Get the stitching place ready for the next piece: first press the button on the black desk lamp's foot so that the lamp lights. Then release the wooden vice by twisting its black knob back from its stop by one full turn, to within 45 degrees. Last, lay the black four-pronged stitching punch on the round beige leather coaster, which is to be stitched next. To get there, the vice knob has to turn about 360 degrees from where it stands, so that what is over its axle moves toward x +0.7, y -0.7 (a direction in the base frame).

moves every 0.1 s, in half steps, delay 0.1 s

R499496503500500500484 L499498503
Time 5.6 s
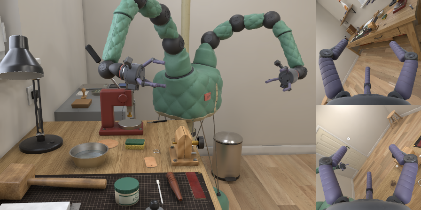C516 R505553518592507461461529413102e475476584 L650573607424507436439525575102e664498686

R498498501504504507500
R495500498509508516468
R485504490517520534500
R470510480527532552460
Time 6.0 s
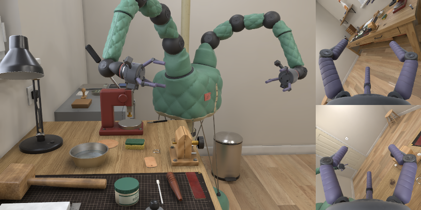C516 R504553517590515458455529415089e476473586 L650573606424507436439525575102e664498686

R448518469532544565466
R425528460535556570471
R400536453534564568500
R380542450532572562484 L499496503
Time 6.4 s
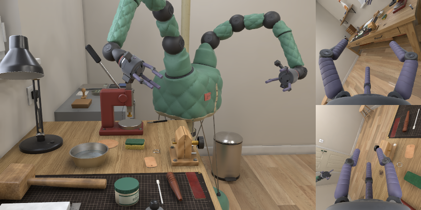C516 R495558511565551443427522436041e483460595 L650573607424507436439525575102e664498686

R367548455530576557500
R357552461527580552488
R354558472524580546500
R352560482521582541493
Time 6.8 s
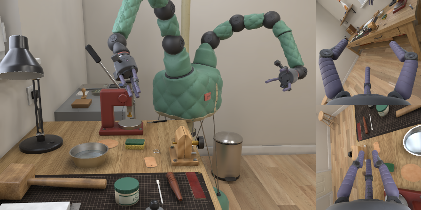C516 R474566504522573435404505473022e486457597 L650573607424507436439525575102e664497686

R362560495518576536500
R377556505515568531500
R392552512514562524493
R405548519510556522500
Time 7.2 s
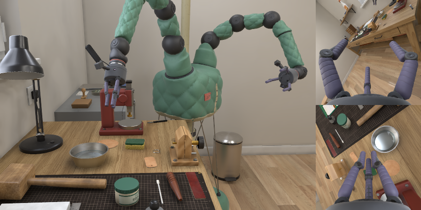C516 R453575503485579440401488510010e487463594 L650573607424507436439525575102e664497686

R412546522509554520500
R407550527508556523500
R395558534507566528500e512602489
R384568542504574532491e504618470
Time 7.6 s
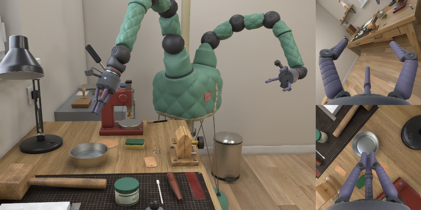C516 R439583506459578453411476538009e489476594 L650573607424507436439525575102e664497686

R379572550503584537500
R382570552497588540500
R394568552495590544500
R415560548491582542500
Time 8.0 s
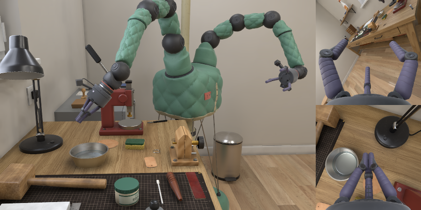C516 R420594513429568479442461572002e488495586 L650573607424507436439525575102e664497686

R438546537491566537500
R461530524492546527500
R481516515494526517500
hold
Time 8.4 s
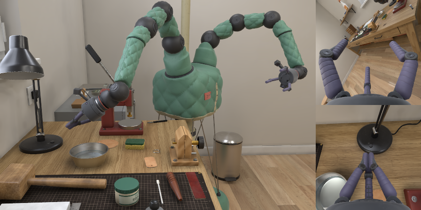C516 R412601517416554500473457586002e487510579 L650573606424507436439525575102e664497686

hold
R499498503500502500500
hold
R499498503
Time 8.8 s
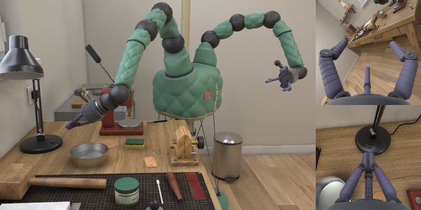C516 R412601518415553502476458587002e487511578 L650573607424507436439525575102e664497686

hold
R493498504
R480502505
R457510506
R431520509
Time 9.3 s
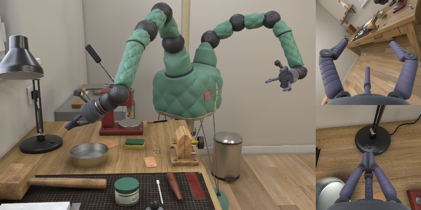C516 R411602518415553502476457587002e486512578 L650573607424507436439525575102e664497686

R415530511
R415544511
R428550511
R449554508
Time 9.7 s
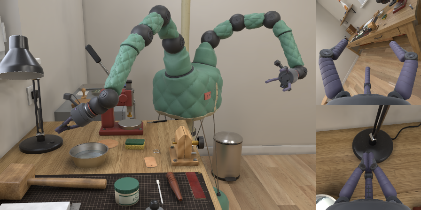C516 R398607519415553503476457587002e479519577 L650573607424507436439525575102e664497686

R471548505
R487536505
R497520502
hold
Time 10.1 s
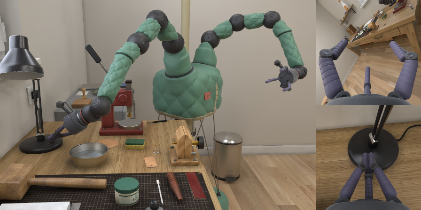C516 R393614519415553502476457587002e477525576 L650573607424507436439525575102e664497686

hold
hold
R508496502498502501500
R520482498497504504510
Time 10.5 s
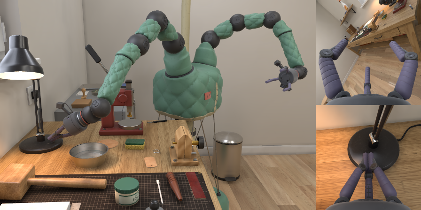C516 R393614519415552502476458587002e477526576 L650573607424507436439525575102e664497686

R545460491493508508506
R572436480490510510508
R596422471485512515500
R615422463485514513508
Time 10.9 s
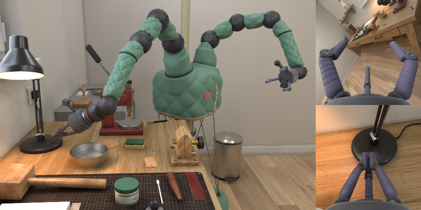C516 R402607517412548504482461590006e483521576 L650573607424507436439525575102e664497686

R627432461483514514500
R632438458482514513508
R635446459480512513500
R638448459479510512505e571498483
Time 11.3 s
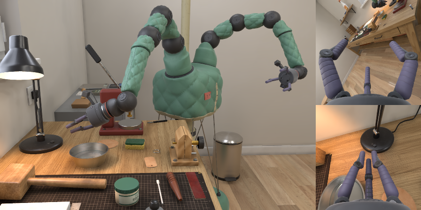C516 R422598510410542506491468594019e493517573 L650573607424507436439525575102e664497686

R640454463479510512500
R642456464478508510504
R643460465480508509500
R643462465479506507505
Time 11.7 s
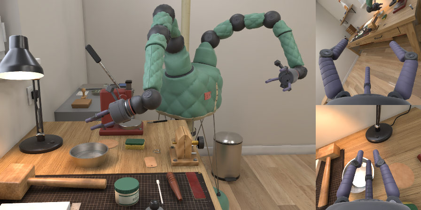C516 R444591504407538505497479598028e504516571 L650573607424507436439525575102e664497686

R644464467479506507500
R645464469479506507505
R647468472480504509500
R648470474480504509504
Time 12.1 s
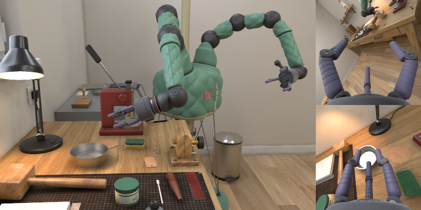C516 R466586498406534504501490600039e515517569 L650573607424507436439525575102e664497686

R648472477478502510500
R647474480478502510505
R648476481476502511500
R650478485476502511505e586534482
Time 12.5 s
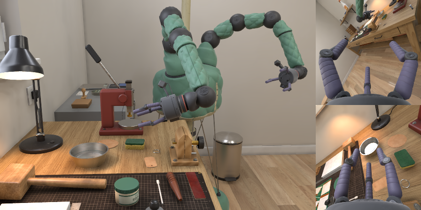C516 R489583494405530501502502600048e527520567 L650573607424507436439525575102e664497686

R652482488475502512500e589538482
R652486493475502512505e591542483
R651492496473500513500e593542482
R651496500470500512505
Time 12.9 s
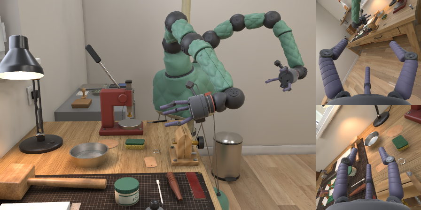C516 R513581492403524499503515599059e540525564 L650573607424507436439525575102e664497686

R650504505468498513500e597558494
R648514511467498514504e598570500
R642528517464496513500e596580508
R632544522462496514500e593596514
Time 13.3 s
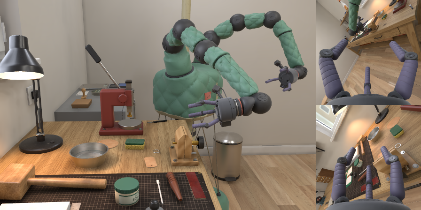C516 R537583493401516495500532595068e555534563 L650573607424507436439525575102e664497686

R606562525463494512500e580606519
R579574527466494510500e563606522
R549582523473494508500e545608523
R524586519476494507503e530608525
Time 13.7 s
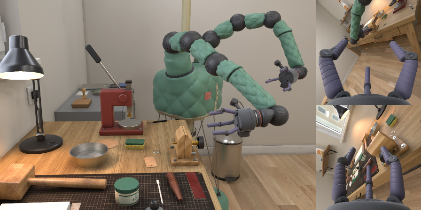C516 R552594496401509490496549587068e566549566 L650573607424507436439525575102e664497686

R508582514481494504500e519604526
R496566509488496502500e509588525
R492544507491496500500e505564518
R491522505e501536511
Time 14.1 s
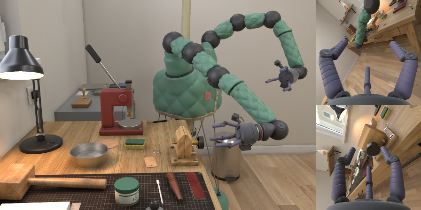C516 R553605497401506487493556582071e568563570 L650573607424507436439525575102e664497686

R492508507e499516507
Re498506505
hold
hold
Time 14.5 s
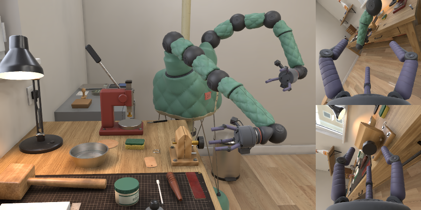C516 R552607497401506486492557582071e568565571 L650573607424507436439525575102e664497686

hold
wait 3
R488496502
R475498500497500499500
R455502498494500501500
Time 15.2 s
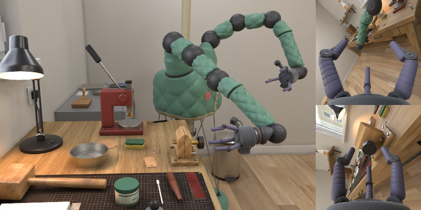C516 R552607497401506486492557582071e567564570 L650573607424507436439525575102e664497686

R441504497491502500500
R435504498
R439502498495502498500
R452498500
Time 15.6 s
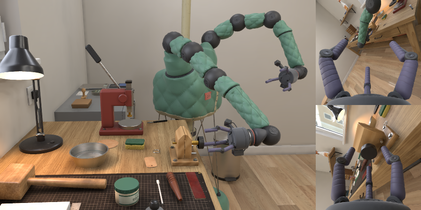C516 R544608496401505487492560580071e562561568 L650573607424507436439525575102e664497686

R466498501497500499500
hold
hold
hold
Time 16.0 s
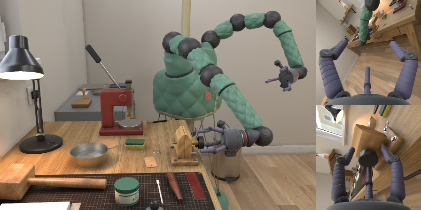C516 R539609495401505487493561579071e559559567 L650573607424507436439525575102e664497686

R497496504500500500460
R497496504500500500460
R497496504500500500460
hold
R497494504500500500461
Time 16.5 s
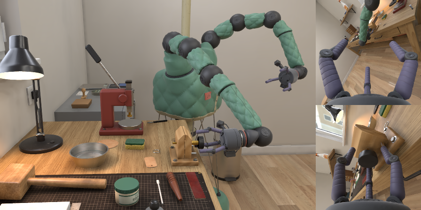C516 R538609495401505487493561579056e559559567 L650573607424507436439525575102e664497686

hold
hold
hold
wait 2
R497496504524498502500
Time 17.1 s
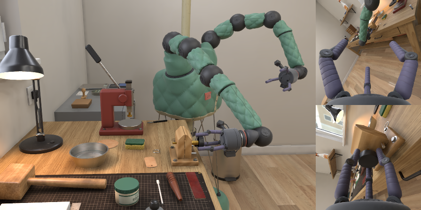C516 R538609495401505487493561579046e559559566 L650573607424507436439525575102e664497686

R497496504554498506500
R497496504591494511500
R497496504619492516500
R497496504637490519500
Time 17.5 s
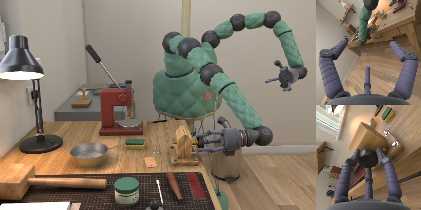C516 R538609495401507488491528596046e559556564 L650573607424507436439525575102e664497686

R497496504647488521500
R497496504649488520500
R497496504650488519500
R497496504650488519500
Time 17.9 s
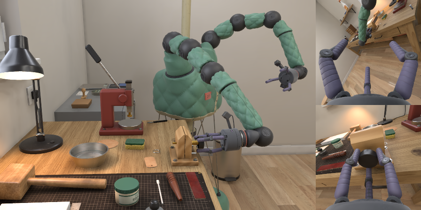C516 R539609495401506489487451586046e559554562 L650573607424507436439525575102e664497686

R497496504651488521500
R497496504651486521500
R497496504653486520500
R497496504653486520500
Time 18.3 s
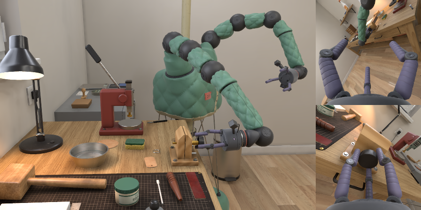C516 R538609495401506490491403524046e559553561 L650573607424507436439525575102e664497686

R497496504651484521500
R497496504651486521500
R499496503651486521500
R499496503651486521500
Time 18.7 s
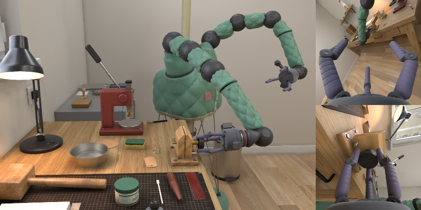C516 R538609495401505489502416446046e559552560 L650573607424507436439525575102e664497686

R497496504652488518500
R497496504652488518500
R497496504650488519500
R497496504651486521500
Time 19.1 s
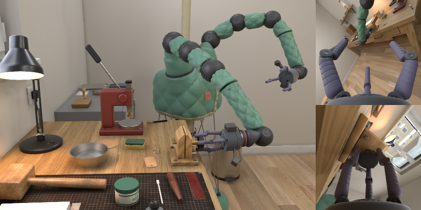C516 R538609495401506489510481402046e559551560 L650573607424507436439525575102e664497686

R497496504651486521500
R497496504651486521500
R497496504651486521500
R499496503651486521500
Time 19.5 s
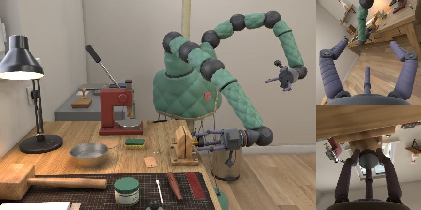C516 R538609495401506489513558419046e559551560 L650573607424507436439525575102e664497686

R499496503651486521500
R499496503651486521500
R499496503651488521500
R497496504652488518500
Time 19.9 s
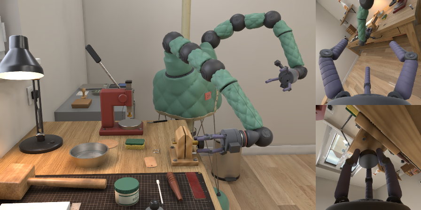C516 R538609495401505488507599487046e559551560 L650573607424507436439525575102e664497686

R497496504646490519500
R497496504622488517500
R499496503587490513529
R499496503552492507500
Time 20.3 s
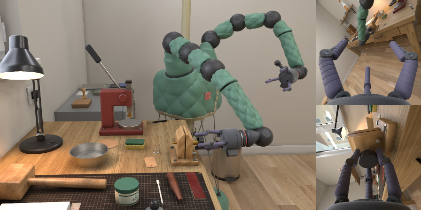C516 R538609495401506489499585553046e559551560 L650573607424507436439525575102e664497686

hold
hold
hold
hold
